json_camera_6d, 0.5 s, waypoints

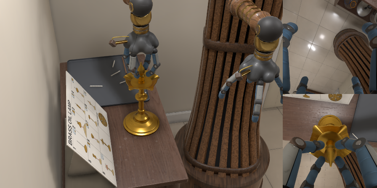R -1 -95 1434, 0 77 64, 49 -56 67, 44, tips 0 -32 179, 32 0 179, 0 32 179, -31 0 179. L 406 12 1313, 1 77 64, -99 -9 12, 195, tips 0 110 179, 110 0 179, 0 -110 179, -110 0 179. Base. Camera 1134, 0 -77 -63
{"right": {"position": [-0.001, -0.095, 1.434], "rotation": [-0.873, -0.308, 0.378, 0.487, -0.558, 0.672], "gripper": 0.044, "thumb": [0.000, -0.032, 0.179], "index": [0.032, 0.000, 0.179], "middle": [0.000, 0.032, 0.179], "ring": [-0.031, 0.000, 0.179]}, "left": {"position": [0.406, 0.012, 1.313], "rotation": [-0.149, 0.630, -0.762, -0.989, -0.090, 0.119], "gripper": 0.195, "thumb": [0.000, 0.110, 0.179], "index": [0.110, 0.000, 0.179], "middle": [0.000, -0.110, 0.179], "ring": [-0.110, 0.000, 0.179]}, "base": [0.000, 0.000, 0.000]}

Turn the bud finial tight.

{"right": {"position": [0.000, -0.095, 1.434], "rotation": [-0.999, 0.020, -0.030, -0.035, -0.634, 0.773], "gripper": 0.044, "thumb": [0.000, -0.031, 0.178], "index": [0.032, 0.000, 0.178], "middle": [0.000, 0.033, 0.178], "ring": [-0.032, 0.000, 0.178]}, "left": {"position": [0.406, 0.013, 1.313], "rotation": [-0.150, 0.629, -0.763, -0.989, -0.091, 0.119], "gripper": 0.195, "thumb": [0.000, 0.110, 0.179], "index": [0.110, 0.000, 0.179], "middle": [0.000, -0.110, 0.179], "ring": [-0.110, 0.000, 0.179]}, "base": [0.000, 0.000, 0.000]}
